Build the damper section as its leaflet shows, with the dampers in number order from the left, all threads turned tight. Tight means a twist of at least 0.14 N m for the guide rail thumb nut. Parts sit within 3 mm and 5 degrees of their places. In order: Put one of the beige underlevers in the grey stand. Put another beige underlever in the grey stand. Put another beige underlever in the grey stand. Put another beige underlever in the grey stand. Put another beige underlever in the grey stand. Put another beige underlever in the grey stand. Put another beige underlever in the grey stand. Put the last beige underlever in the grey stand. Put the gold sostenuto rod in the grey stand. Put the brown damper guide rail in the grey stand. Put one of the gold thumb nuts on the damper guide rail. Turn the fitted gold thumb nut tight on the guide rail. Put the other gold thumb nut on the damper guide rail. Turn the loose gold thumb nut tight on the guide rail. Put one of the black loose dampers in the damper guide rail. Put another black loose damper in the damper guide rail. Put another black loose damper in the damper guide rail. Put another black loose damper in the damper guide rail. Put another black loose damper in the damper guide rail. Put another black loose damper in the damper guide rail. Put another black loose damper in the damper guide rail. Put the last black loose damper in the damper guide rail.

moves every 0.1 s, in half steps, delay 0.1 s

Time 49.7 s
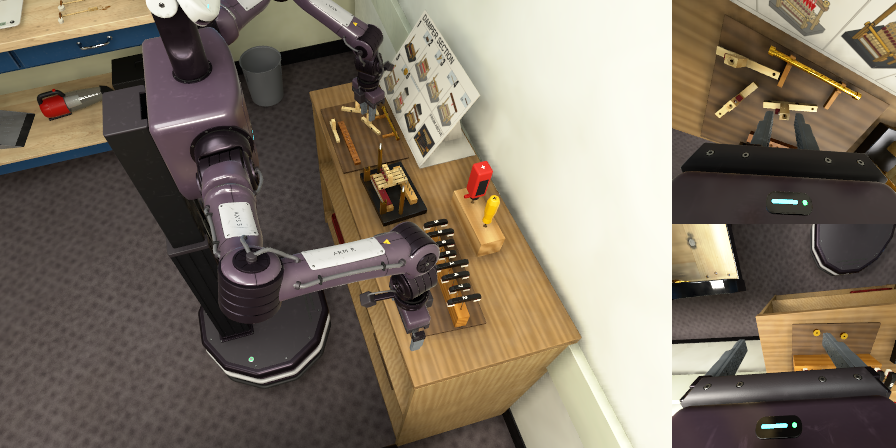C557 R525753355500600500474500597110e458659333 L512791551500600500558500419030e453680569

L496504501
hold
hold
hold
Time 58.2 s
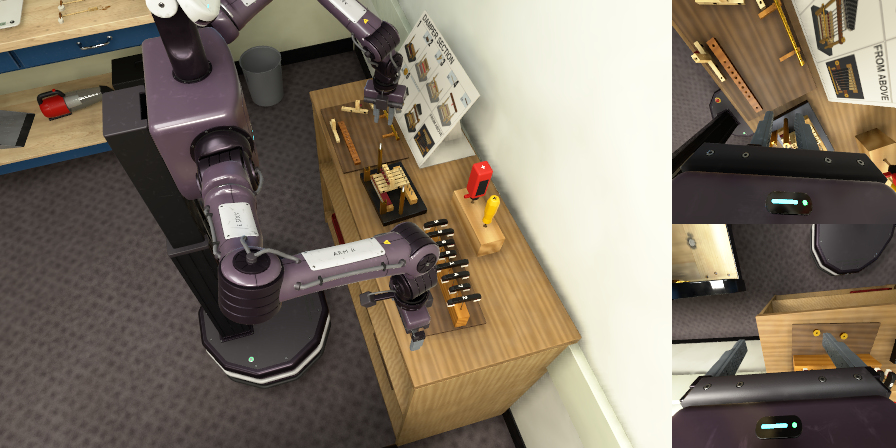C557 R525753355500600500474500597110e458659333 L522764521500600500593500463030e463660555

L483512627502574500500e455530553
L483512623502572500500e463524540
L486508609500562500500e471518528
L487508590500550500500e481516518
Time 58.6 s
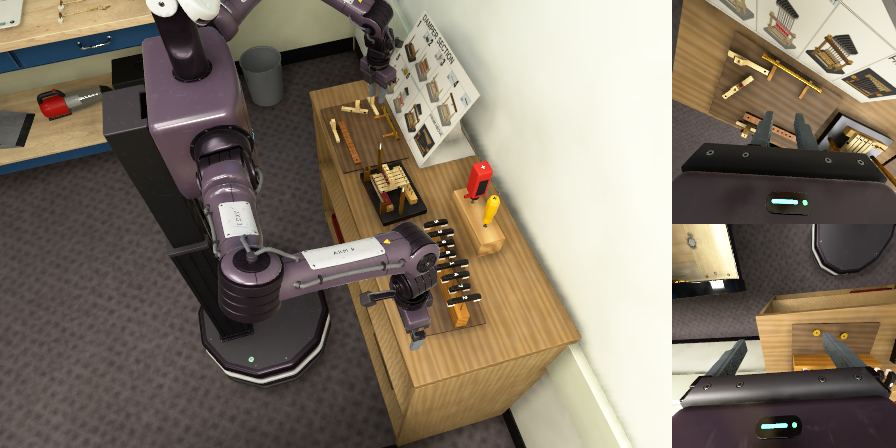C557 R525753355500600500474500597110e458659333 L519767549500600500559500419030e453667568

L490514575502536500500e488518512
L490524565502524500500e494526509
L490542557500512500500
L493558548
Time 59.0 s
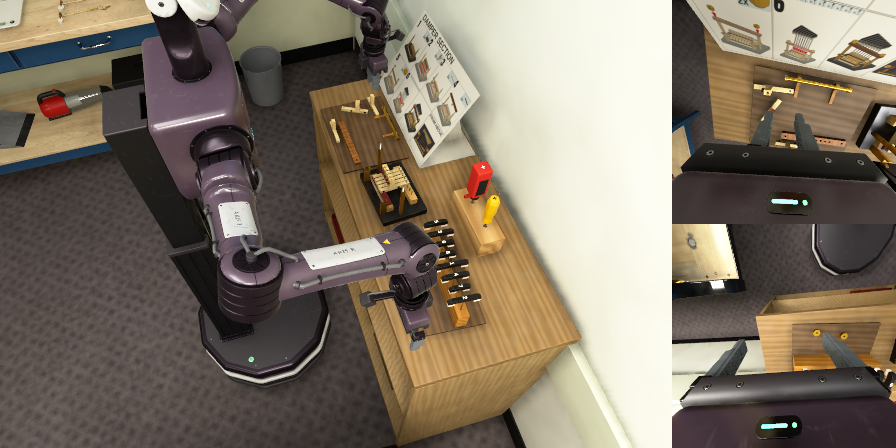C557 R525753355500600500474500597110e458659333 L517771567500600500533500406030e448671572

L494556532e508542500
L497546515e510538498
L497532507e511524494
L498518500e509516494
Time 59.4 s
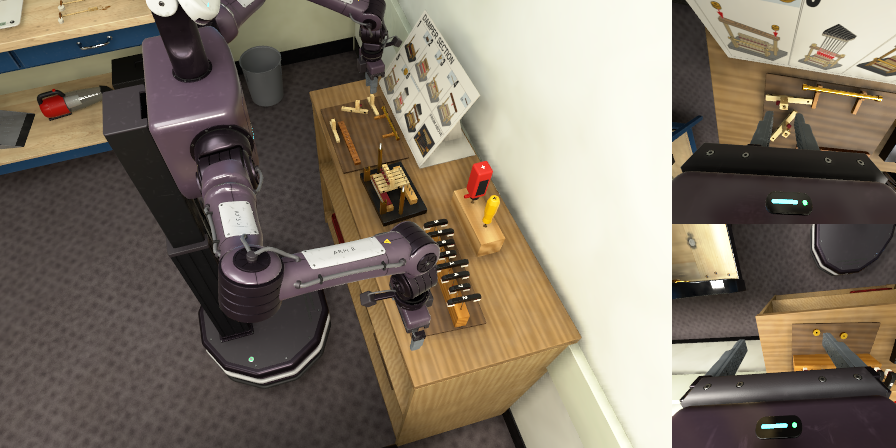C557 R525753355500600500474500597110e458659333 L516783574499600500532500405030e449679572

L498506498
hold
hold
hold
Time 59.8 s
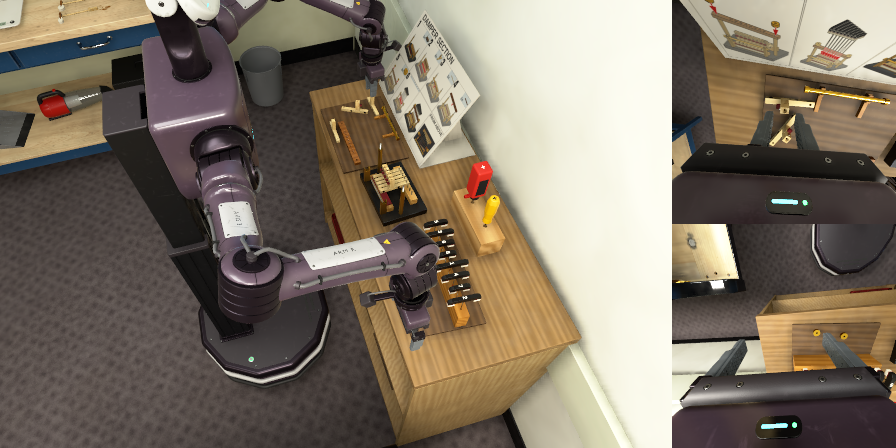C557 R525753355500600500474500597110e458659333 L516785574500600500532500405030e450681571

L498500500
L496504501
L496512501
L496520503
L496524503
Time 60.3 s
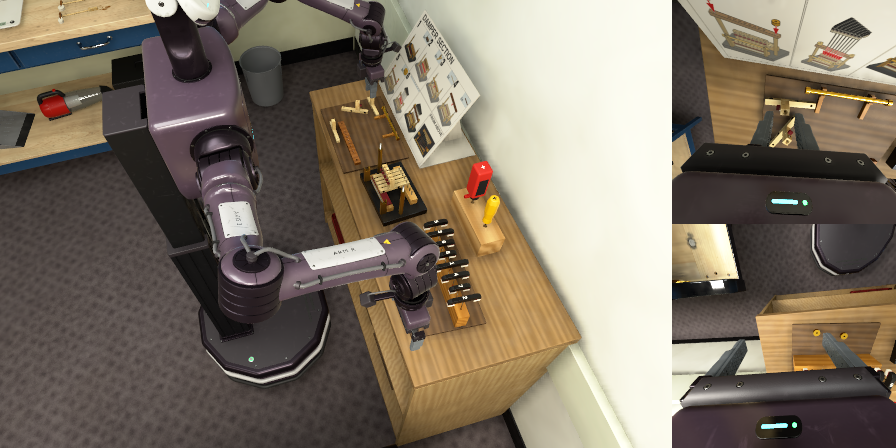C557 R525753355500600500474500597110e458659333 L516787575500600500532500405030e450681571

L496522501500502498500
L496514503
L494508503500500500470
hold
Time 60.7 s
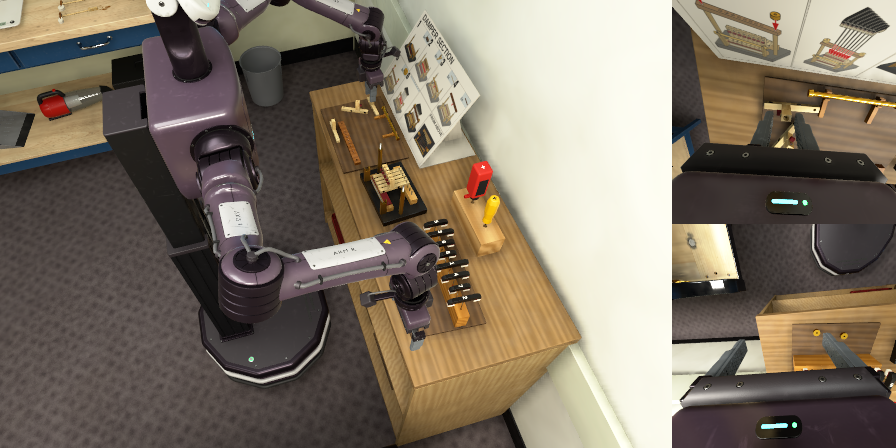C557 R525753355500600500474500597110e458659333 L515792575500600500531500405030e451684571

hold
hold
hold
hold
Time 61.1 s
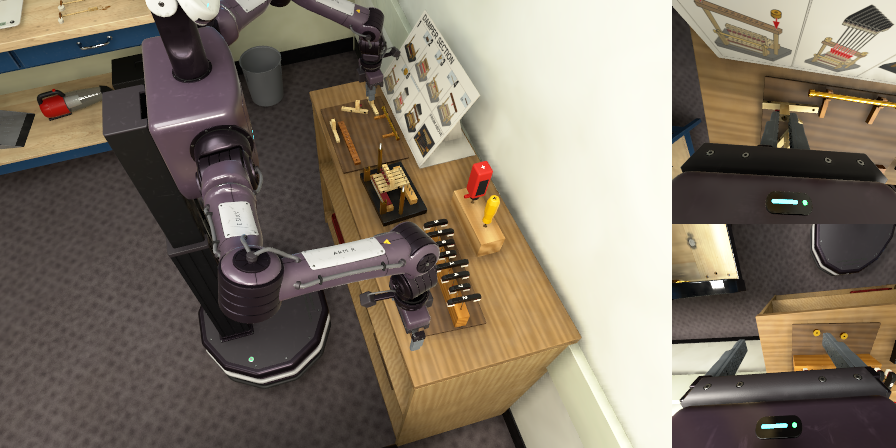C557 R525753355500600500474500597110e458659333 L515792575500600500531500405013e451684571

L498494500
L498478500
L499456496
L497430486
L499416474
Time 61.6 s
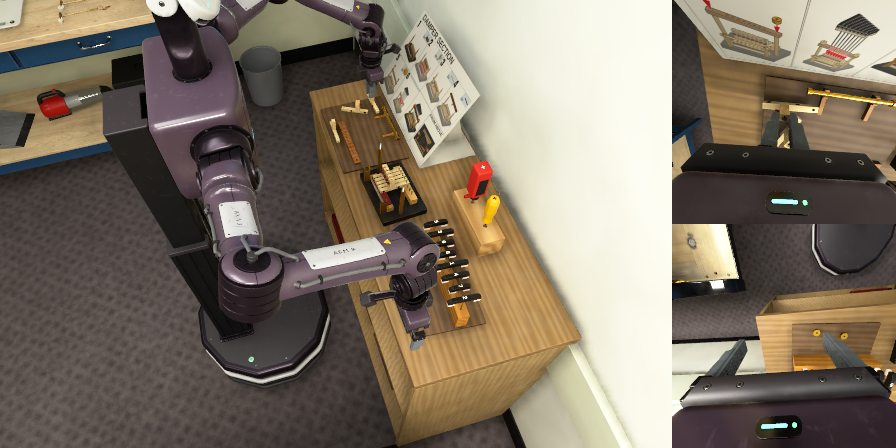C557 R525753355500600500474500597110e458659333 L516787575500600500531500405013e450682572

L503426461500496500500
L504446448500490502500
L505462440500484502500
L507470429500474500500e518488486
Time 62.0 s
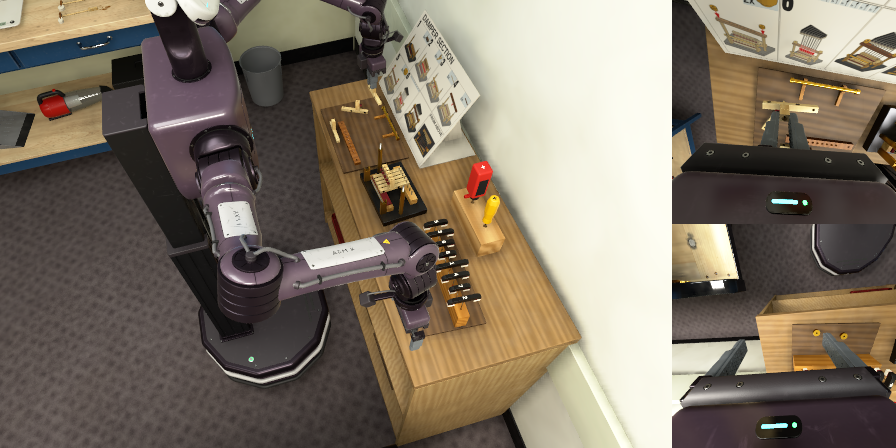C557 R524753355500600500474500597110e458659333 L517772566500600500535500406013e448675573

L508472413498458500500e525490481
L509470397498444500500e535482471
L512468382500436500500e545470459
L513466375500432500500e550474452
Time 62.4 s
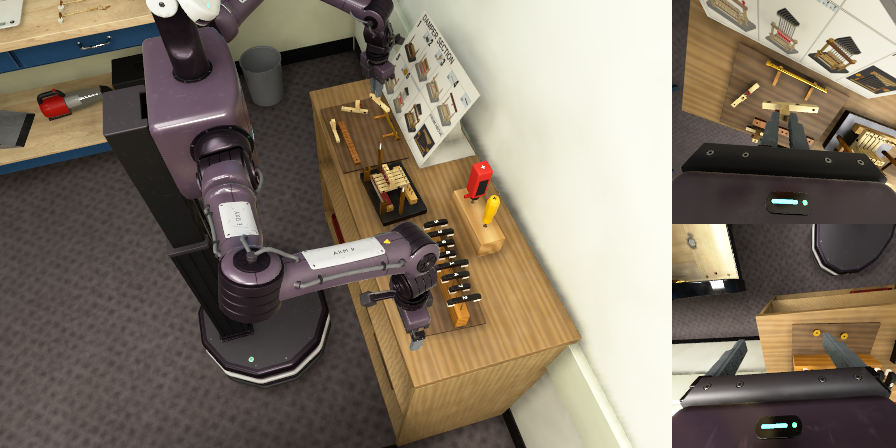C557 R525753355500600500474500597110e458659333 L519765547500600500562500421013e452671569

L513466373500430500500e552474443
L513466375500430500500e553472435
L513466375498430500500e553472425
L513466377498430500500e548470420
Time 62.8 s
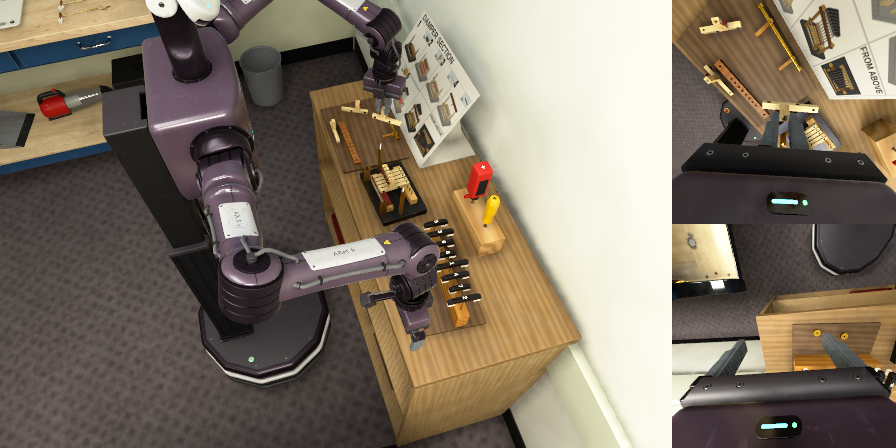C557 R525754354500600500474500597110e458659333 L523758519500600501593500463013e463665557

L512466380500432500500e544474412
L511470388500440500500e537478414
L508476405500450500500e528480421
L507482421500464498500e522490433
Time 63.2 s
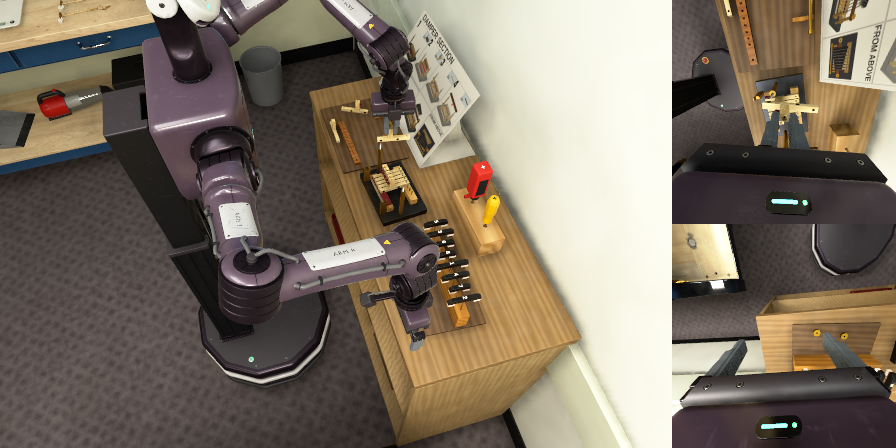C557 R525754354500600500474500597110e458659333 L526751492500600501599500512013e472659539

L506496434498478498500e520506443
L503516442498486500500
L503548451
L503578463
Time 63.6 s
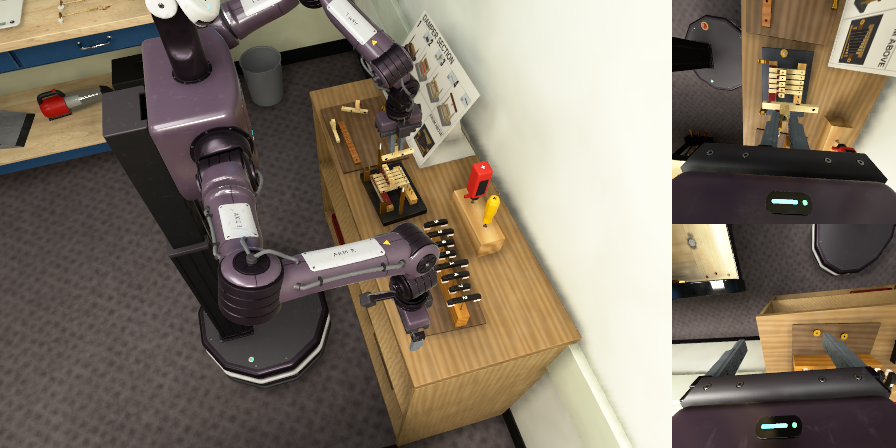C557 R525753355500600500474500597110e458659333 L528751476500600500595500532013e477659526

L501600482
L497598496
L496576503
L496546503
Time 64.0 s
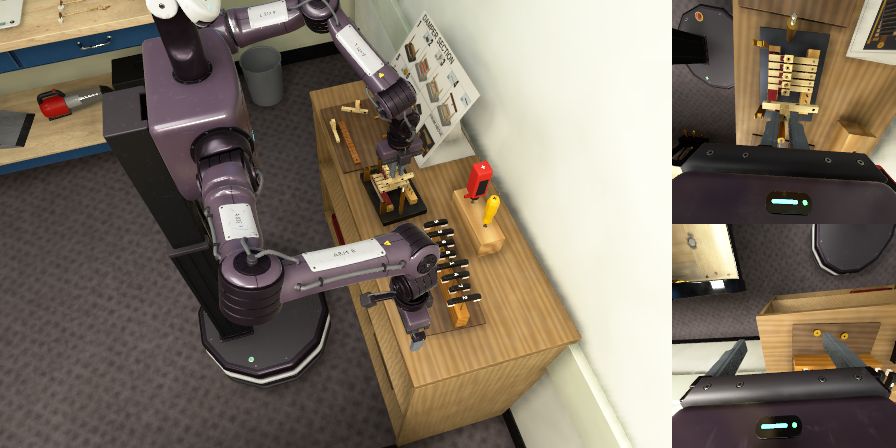C557 R525754354500600500474500597110e458659333 L529771471499600500595501532013e481671520

L496524503
L496512501
hold
hold
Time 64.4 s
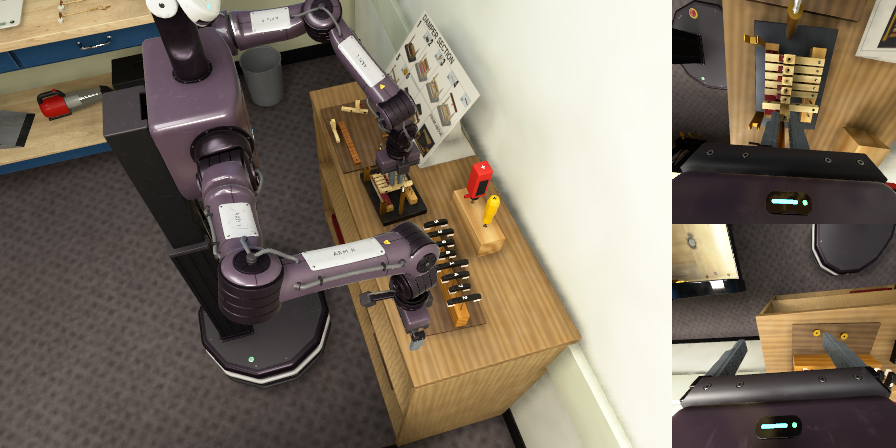C557 R525753355500600500474500597110e458659333 L529778471500600500595500532013e481676519

hold
L497500505
hold
L495502507
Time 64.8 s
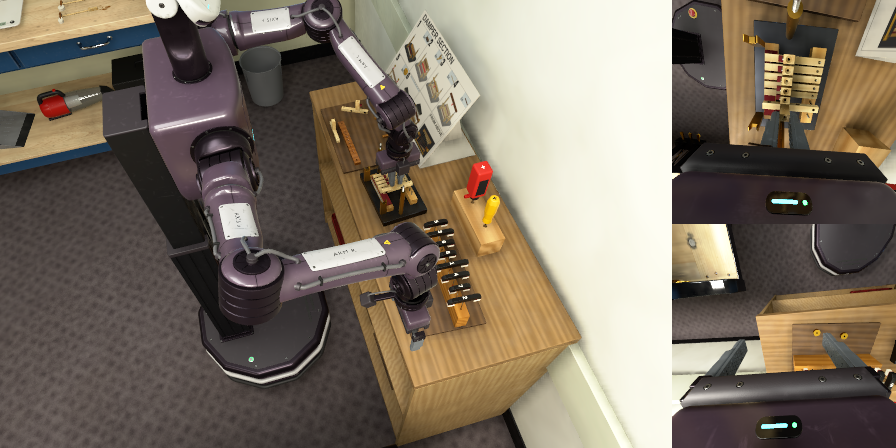C557 R525753355500600500474500597110e458659333 L529779471500600500595500532013e481676519

L495504507
L495506507
L495508505
L496508503
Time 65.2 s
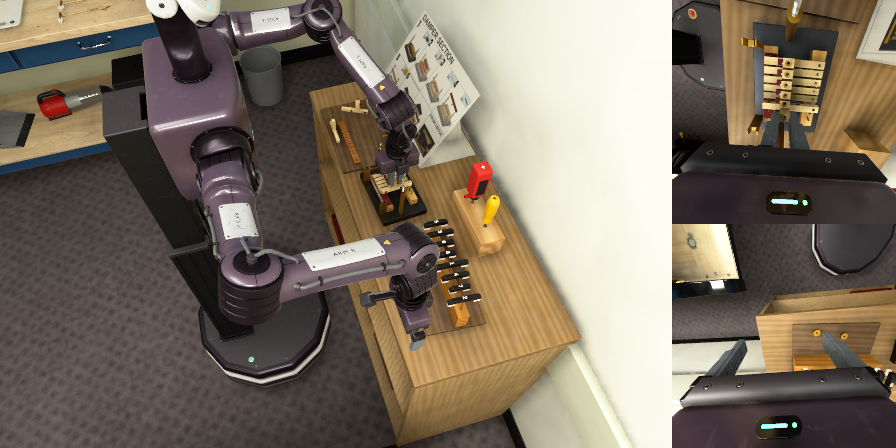C557 R525753355500600500474500597110e458659333 L529780472500600500595500532013e481677520

L496510503
L498510500
L498508500
L496508503
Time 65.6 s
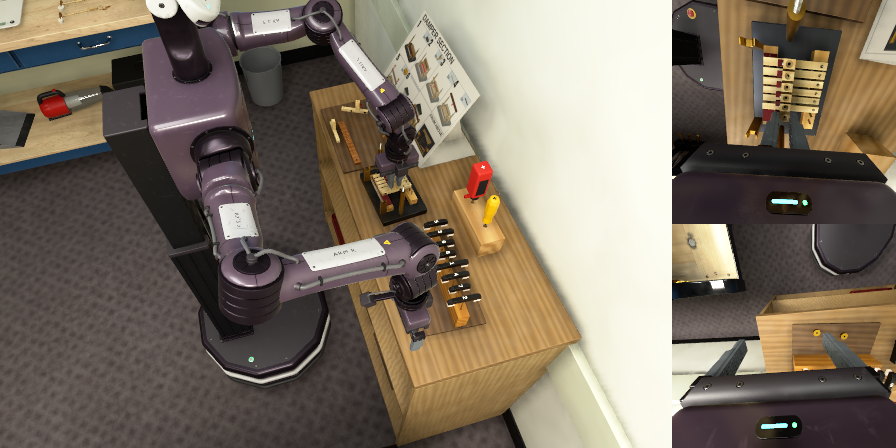C557 R525753355500600500474500597110e458659333 L528783472499600500595500532013e482679519

L496508503500500498500
hold
L498504502
hold
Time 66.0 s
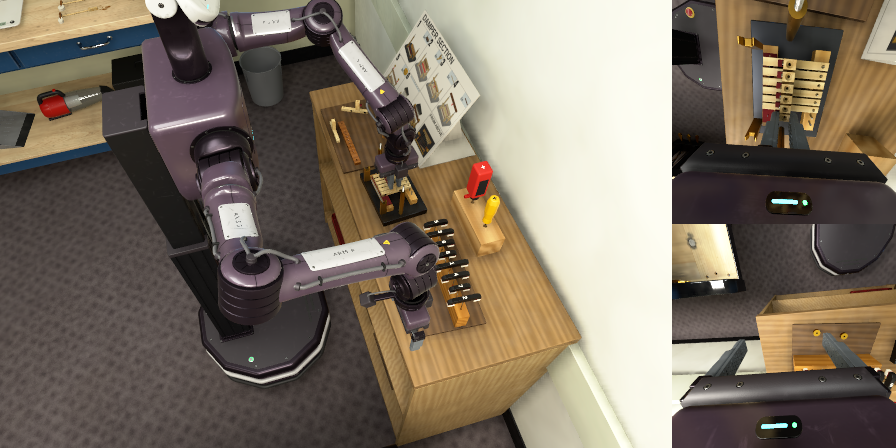C557 R524753355500600500474500597110e458659333 L528783472500600500595500532013e482679520

hold
L498498502
hold
hold
hold
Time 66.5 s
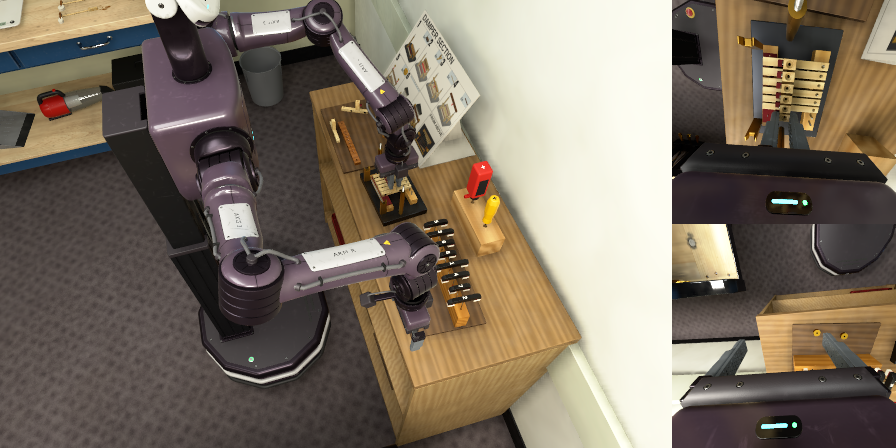C557 R525754354500600500474500597110e458659333 L528783472500600500595500532013e482679520

L496498501
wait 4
L496498503500500500512
hold
hold
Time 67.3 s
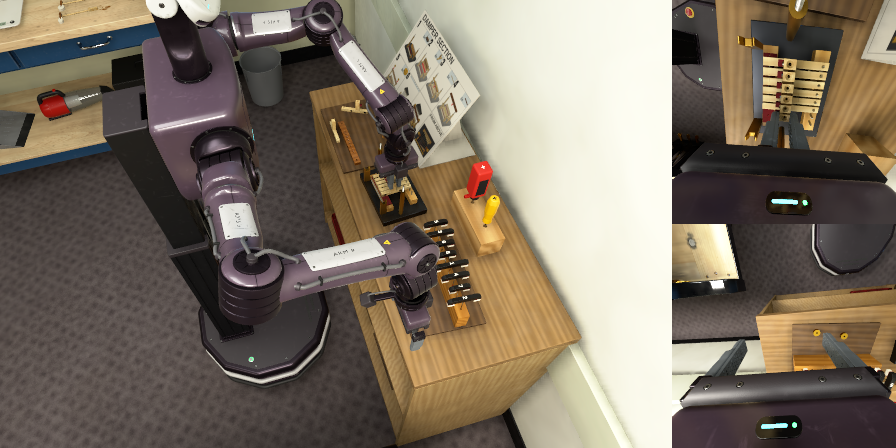C557 R525753355500600500474500597110e458659333 L528783472500600500595500532013e481679520

hold
hold
hold
L498492500
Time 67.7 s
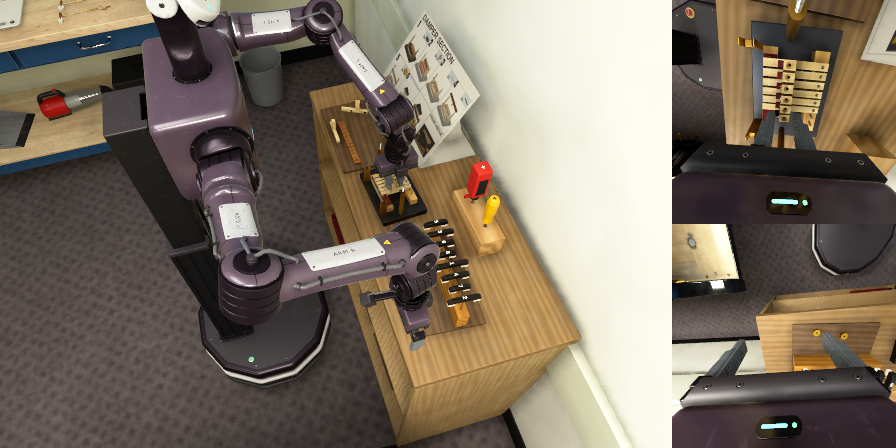C557 R525753355500600500474500597110e458659333 L528783472500600500595500532025e481679520

L498480500
L496454503
L494422509
L485410519500500500505
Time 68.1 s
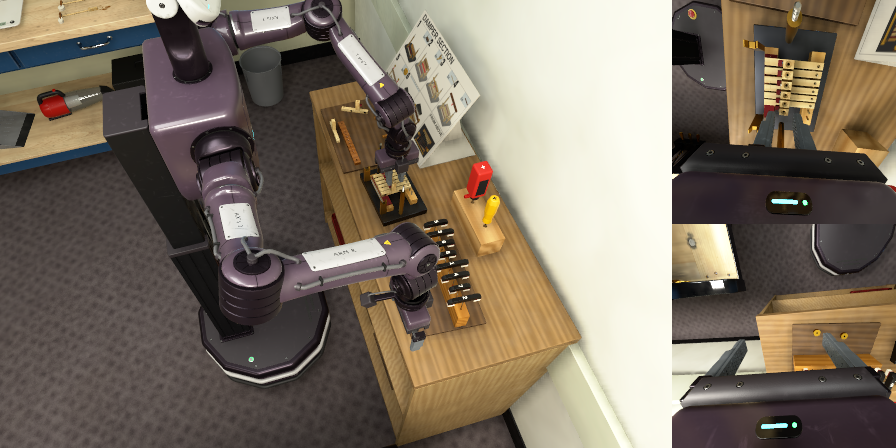C557 R525754354500600500474500597110e458659333 L528776472500600500595500532025e481676521

L476426533500502500500
L470452544500508500500
L467474553500518502500e480470545
L461490562500532502500
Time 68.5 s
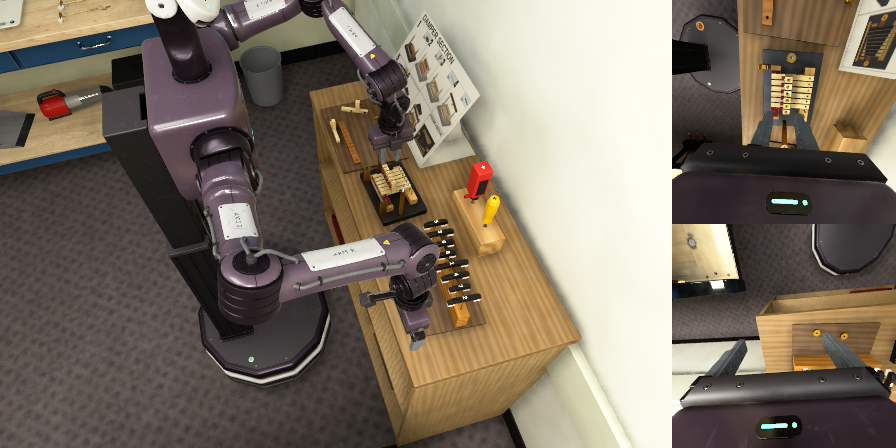C557 R525753355500600500474500597110e458659333 L523762480501600500596499528030e478667531

L453500574500552500500
L442504590500570500500
L433508606500582500500e444472580
L428510613500590500500e433470578
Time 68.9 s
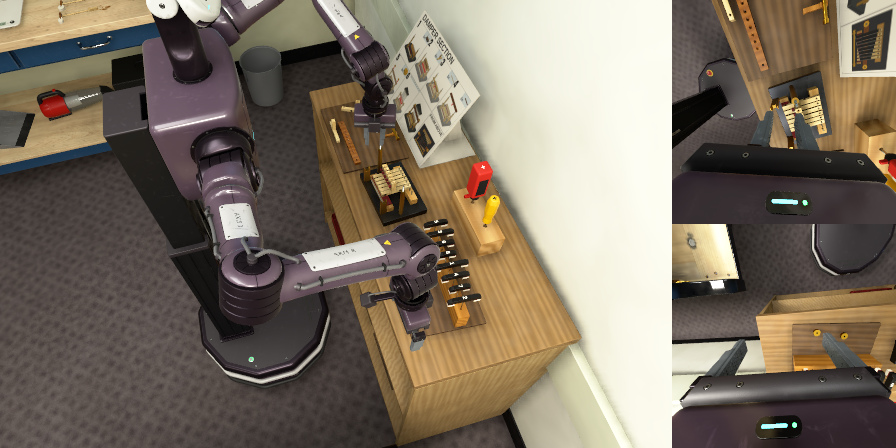C557 R525754354500600500474500597110e458659333 L513762498500600500599500484030e469661546

L426510616500592500500e424490584
L427508611500590502500e417518589
L433508606500586502500e412534584
L441510595500576500500e415534567
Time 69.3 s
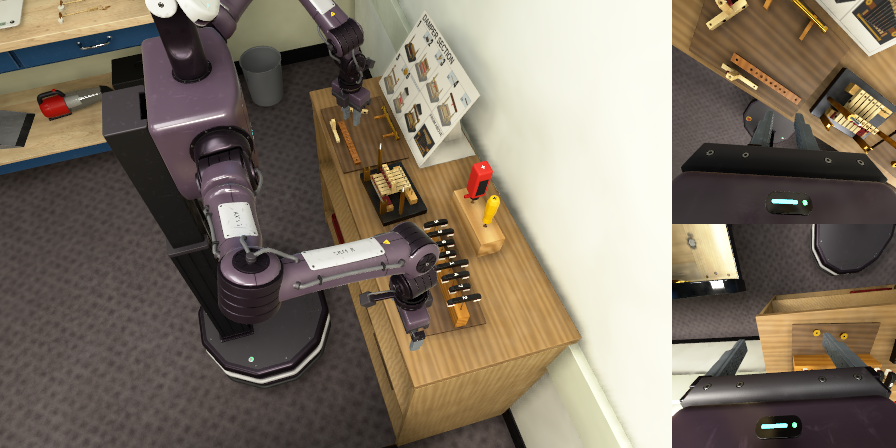C557 R525753355500600500474500597110e458659333 L497764523500600500566500425030e452659566

L451510576500560500500e431526546
L462512558502542500500e447530532
L467522551502528500500e456530525
L470538546500516500500e463534519
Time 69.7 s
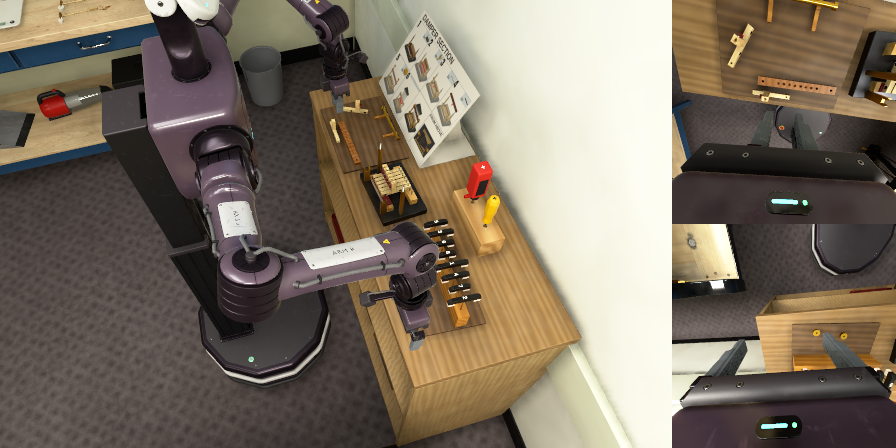C557 R524753355500600500474500597110e458659333 L487767538500600500530499405030e434666578

L475558539500506500500e471550518
L479568530e486552511
L487562519e502540502
L495544507e510530498
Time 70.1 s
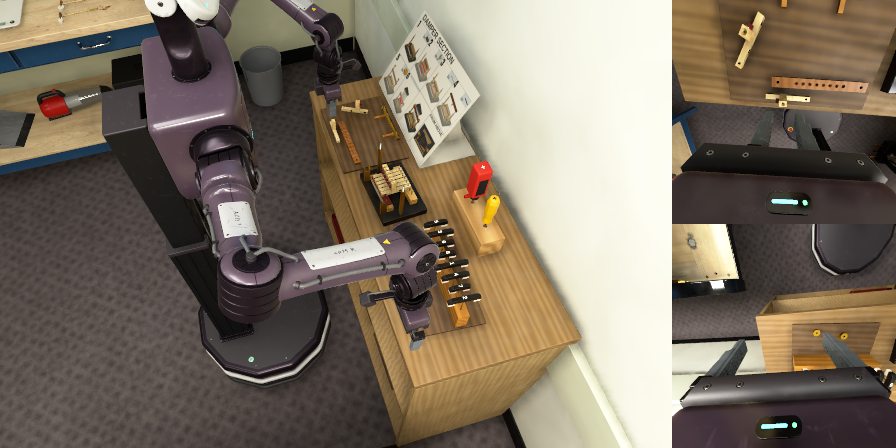C557 R525753355500600500474500597110e458659333 L482780546500600499526500403030e427675582

L498526500e508524499
L498512498e504514499
hold
hold
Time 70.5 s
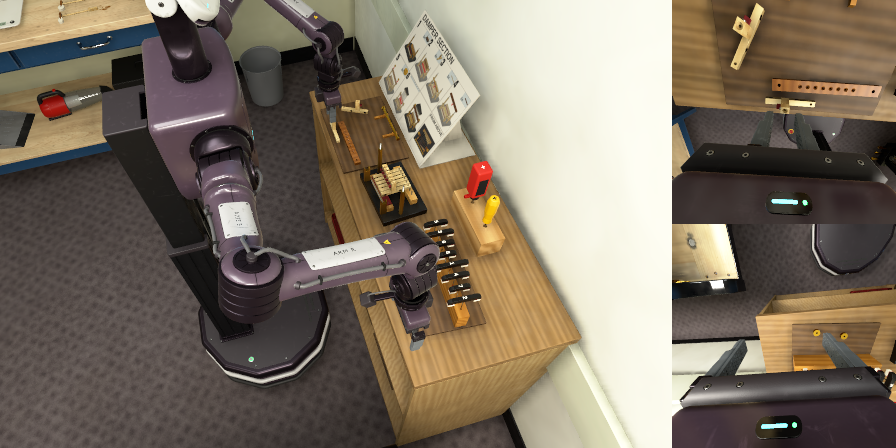C557 R525754355500600500474500597110e458659333 L482786546500600500526500403030e428681582

hold
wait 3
L500500500
hold
hold
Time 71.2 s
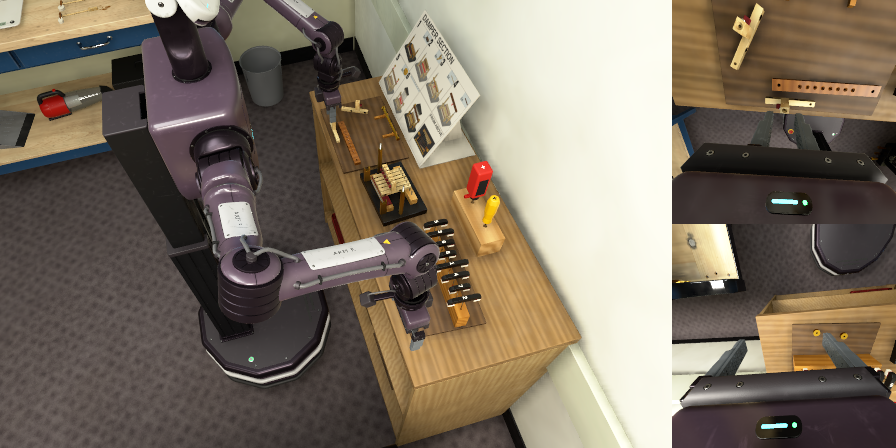C557 R525753355500600500474500597110e458659333 L482786546500600500526500403030e428680582

L498510500
L498520500
L496524501
L496524503500498500500
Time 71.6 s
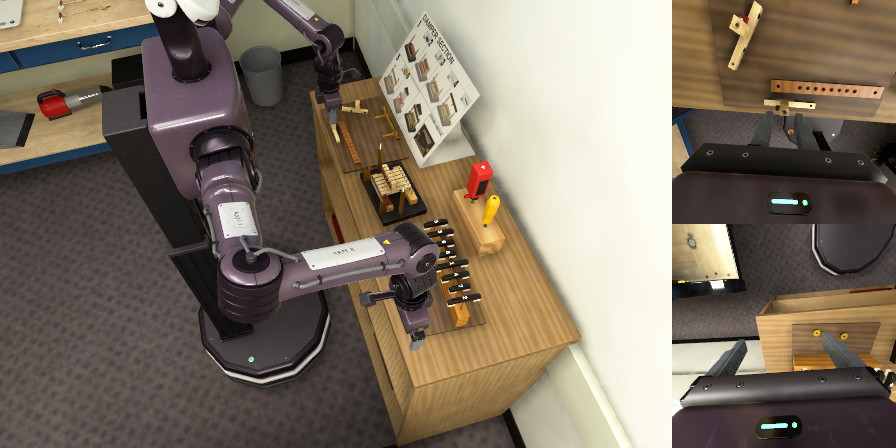C557 R525753355500600500474500597110e458659333 L482788546500600500526500403030e429681582

L498518502
L498510500500500500470
hold
hold
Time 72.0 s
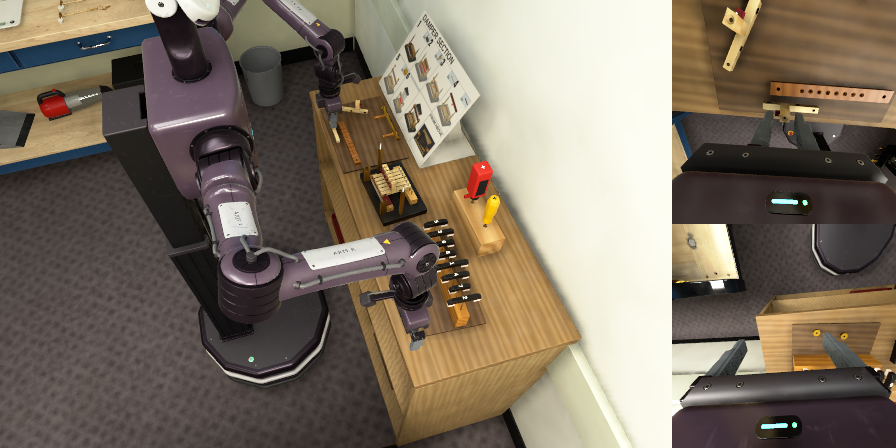C557 R525753355500600500474500597110e458659333 L482792546500600500526500404030e430683581

hold
hold
hold
L498496500
L498482500
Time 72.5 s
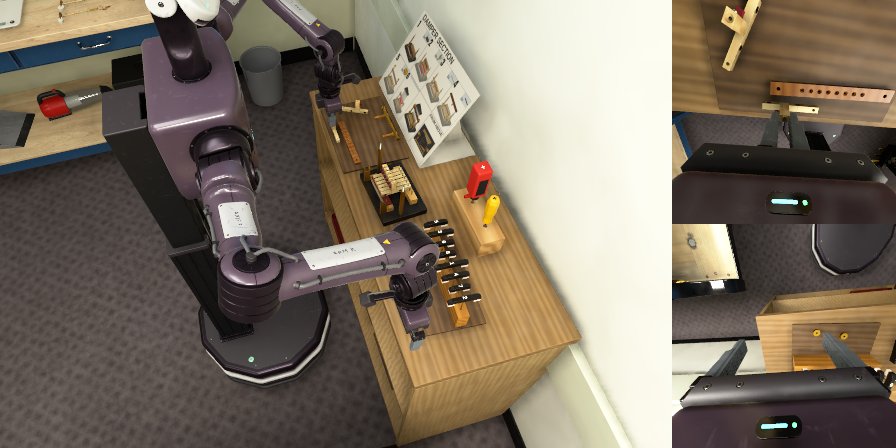C557 R525753355500600500474500597110e458659333 L482792546500600500526500403013e430683581

L498462500
L498430500
L498398500
L499380496
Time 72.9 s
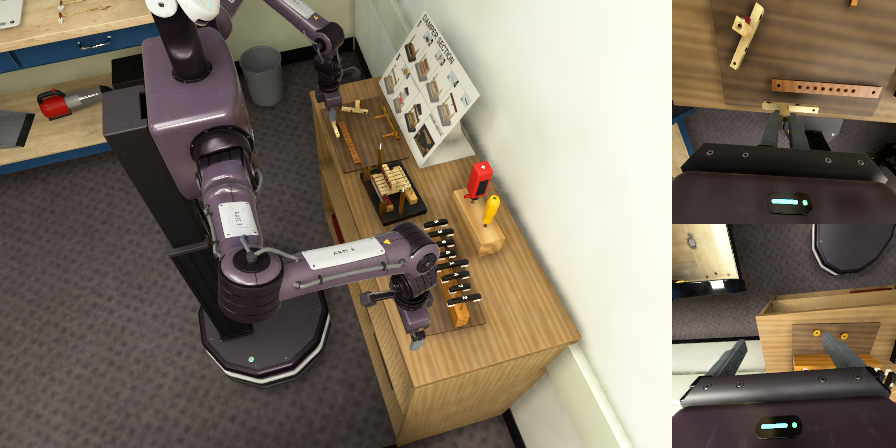C557 R525753355500600500474500597110e458659333 L483780546500600500526500403013e425678583

L504380489e495450497
L514406475500498502500e522440488
L522434463500496502500e541444480
L524460457500490500500e547458477
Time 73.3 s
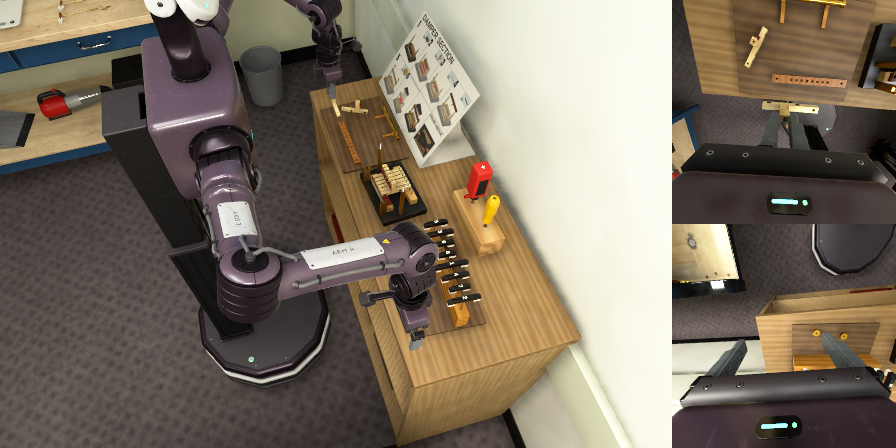C557 R524753355500600500474500597110e458659333 L485758542500600500527500404013e427667581

L527478450500480500500e552464474
L534490441500466500500e567468465
L540494429500452500500e576478459
L550498411500434500500e592490446
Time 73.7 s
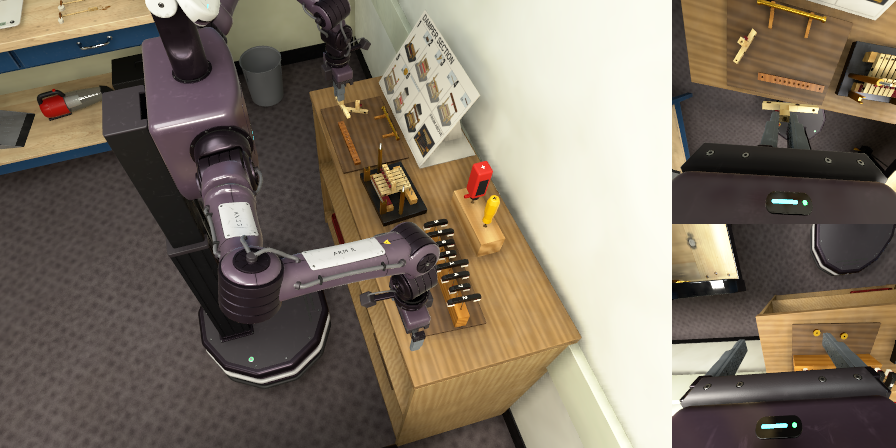C557 R525753355500600500474500597110e458659333 L491753532500600500542500409013e436662576

L562498395500420498500e600488428
L568498385500416498500e600488414
L568498385500414498500e592502407
L564498386498412498500e581502399
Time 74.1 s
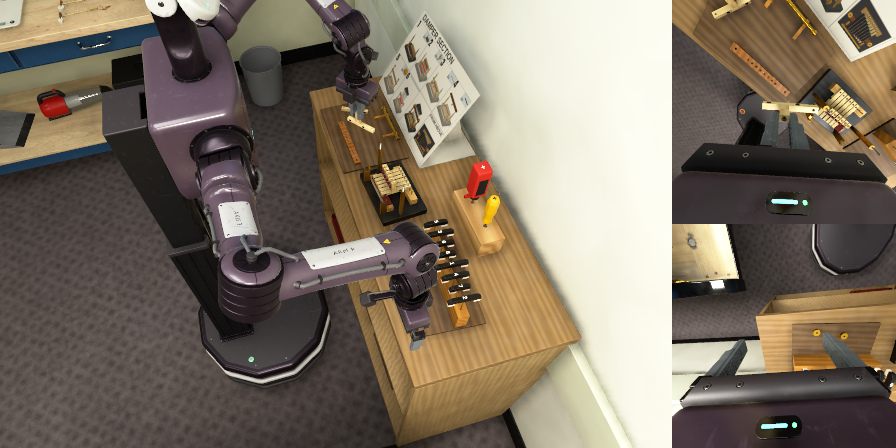C557 R525754355500600500474500597110e458659333 L507753506500600501588501453013e462659555

L562498388498414498500e569502393
L555498402500426498500e556502396
L546500418500438500500e541504407
L537504436500454498500e531512425
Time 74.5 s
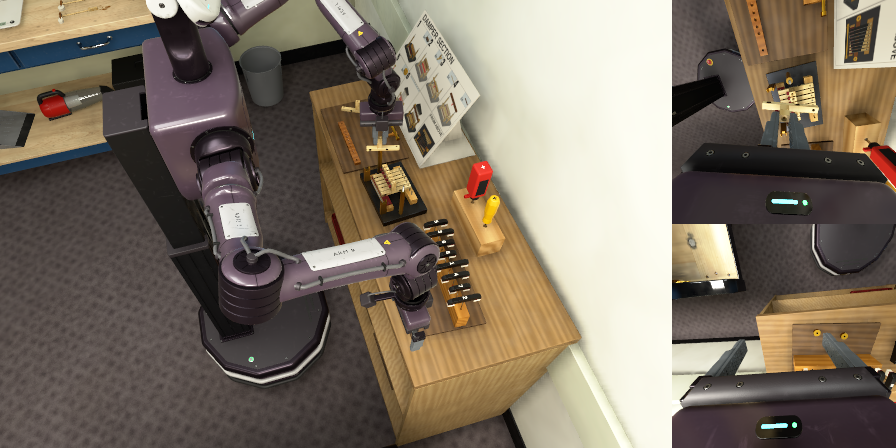C557 R525754354500600500474500597110e458659333 L520753483500600500599500512013e475659533

L529512450500470498500e523520439
L525524459498484498500
L524540463
L517570470500498500500
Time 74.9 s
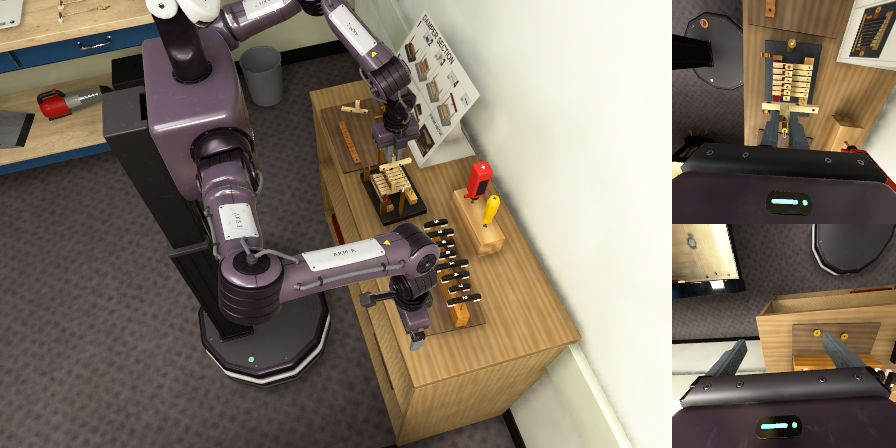C557 R525754355500600500474500597110e458659333 L527756472500600500595500531013e478663524

L510590480
L502580491500500498500
L498556500
L496532503
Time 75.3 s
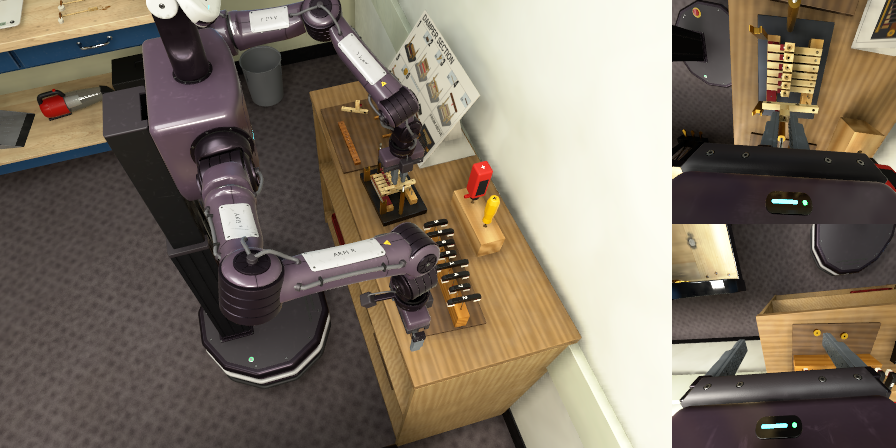C557 R525754354500600500474500597110e458659333 L530773467499600500595501532013e482674516

L494516503
L494506501
hold
hold
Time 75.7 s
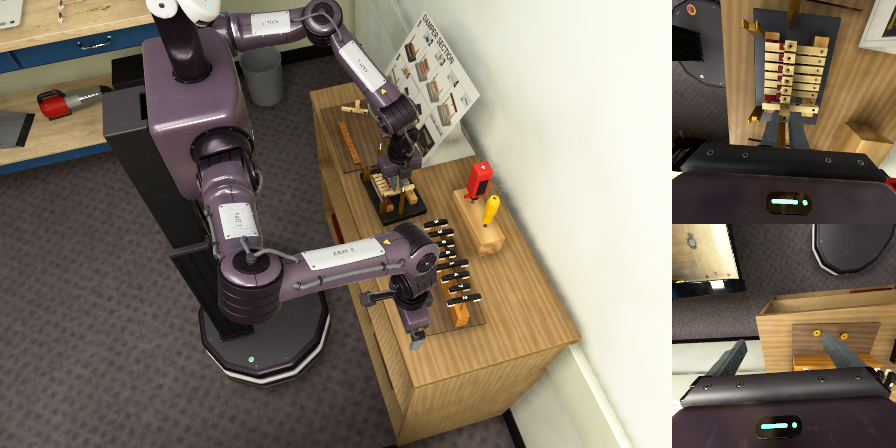C557 R525753355500600500474500597110e458659333 L530778467500600500595500532013e482677516

L498498502
hold
L495500505
L495502507
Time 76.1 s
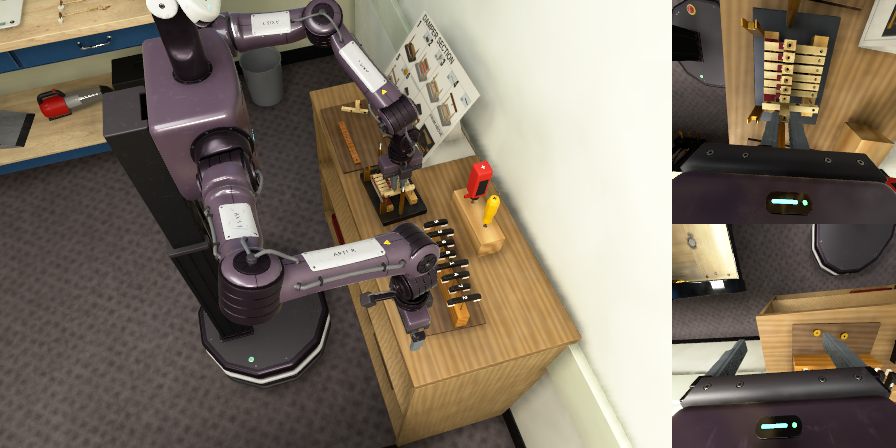C557 R525754354500600500474500597110e458659333 L530779467500600500595500532013e482677516

L495504507
L496504509
L495506507
L496508503
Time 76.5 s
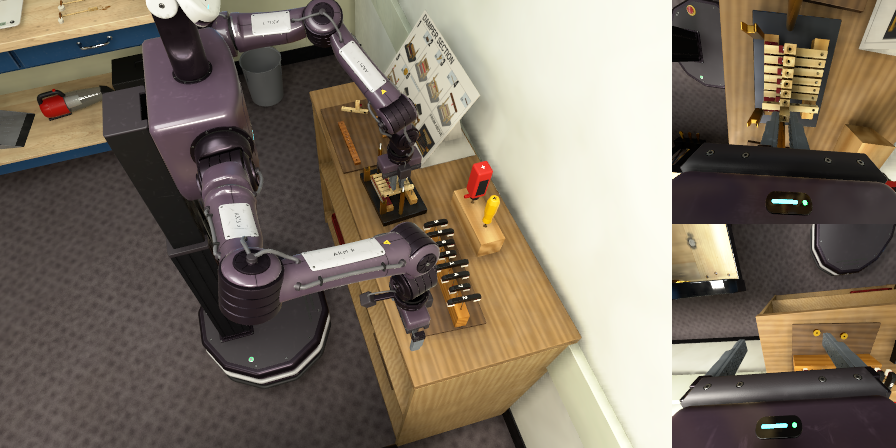C557 R525753355500600500474500597110e458659333 L530780468500600500595500532013e482678517

L496510503
L498510502
L498510502
L498510502
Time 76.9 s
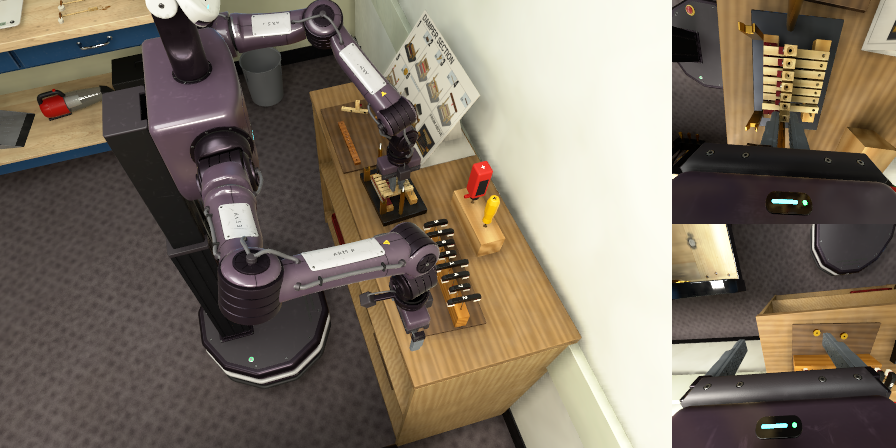C557 R525753354500600500474500597110e458659333 L530782469500600500595500532013e482680516

L498508502
L498506502
L498498502
hold
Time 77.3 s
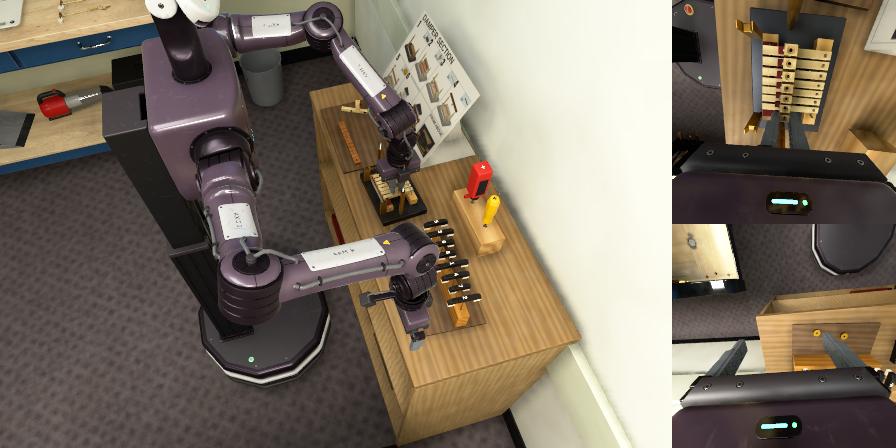C557 R524753354500600500474500597110e458659333 L529784469500600500595500532013e482680516

hold
hold
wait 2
L498498500500500500512
hold
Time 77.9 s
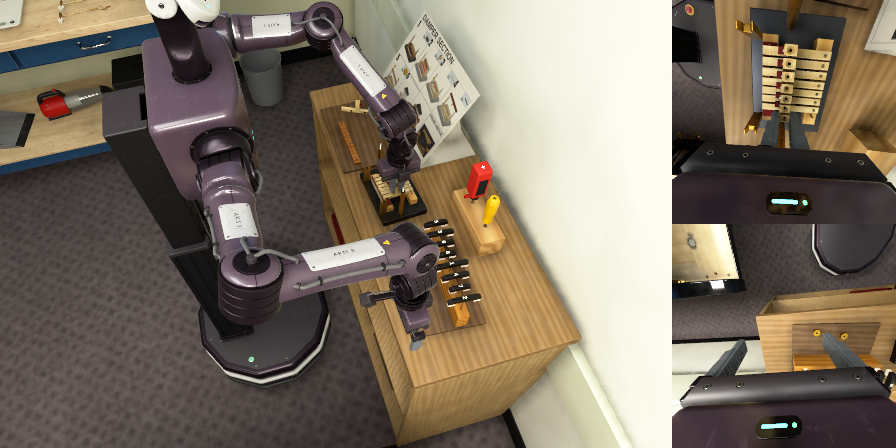C557 R525753355500600500474500597110e458659333 L530783469500600500595500532013e482680516

hold
hold
hold
hold
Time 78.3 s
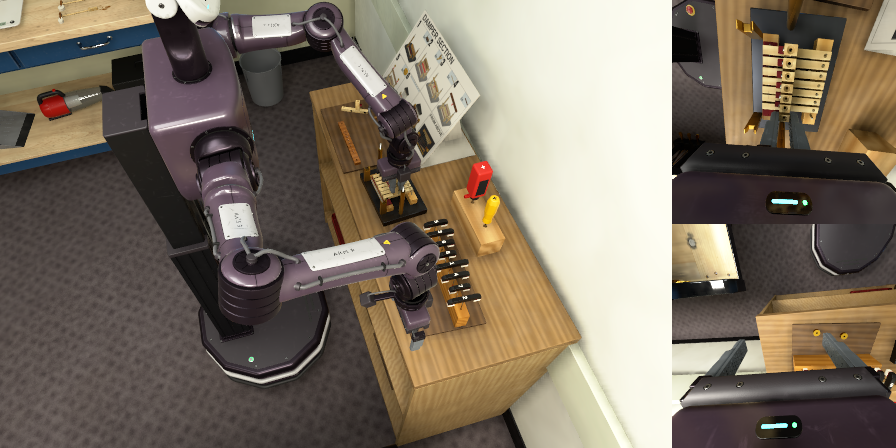C557 R525753355500600500474500597110e458659333 L530783469499600500595500532022e482680516

L496494503
L496480503
L496458503
L495426507
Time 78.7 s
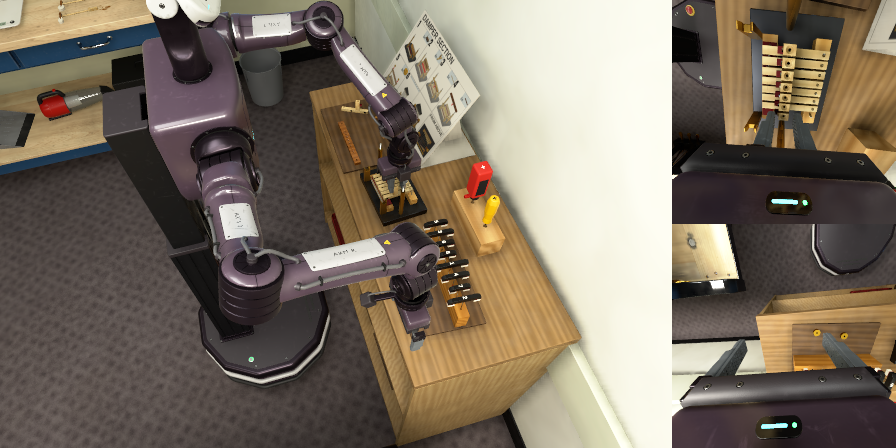C557 R525754355500600500474500597110e458659333 L530782469500600500595500532025e482679516

L493404518500502500505
L486412543
L479438571500504500500e479452561
L475472592500508500500
